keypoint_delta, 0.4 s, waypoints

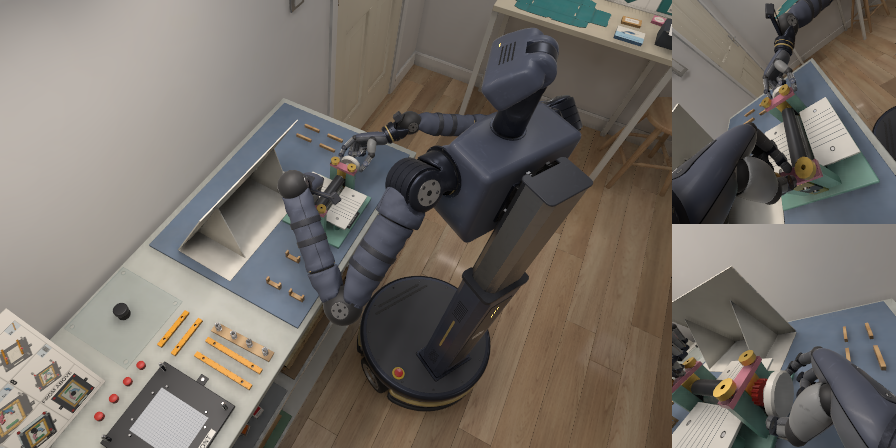R 91 1099 1005, -43 51 -75, -87 -1 49, 36, tips 14 15 124, 15 88 124, 6 45 63, -10 43 56, -22 42 51. L -27 1050 806, -2 100 1, -33 1 -95, 0, tips 15 -35 125, 17 -53 123, 6 -43 70, -10 -40 63, -21 -40 56. Base. Camera 1194, 3 82 57, 100 -4 0

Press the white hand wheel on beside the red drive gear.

R490501486488499506514500491t505543486i506449486m500500500r500499501l500500500 L496520498504499497504500497t502480493i502509496m500500495r500499495l500499497 B500500500
